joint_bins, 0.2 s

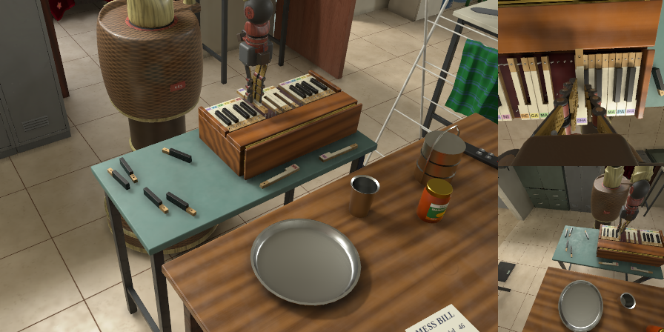R joints -11 12 37 99 -2 31 13, 523 95 167, 1 -1 -100, -1 -100 1, 11. Torso joints 255. Base. Camera 1565 -721 975, -61 47 -64, 59 81 4

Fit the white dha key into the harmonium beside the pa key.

115 129 129 128 128 126 141 0 128 128 128 128
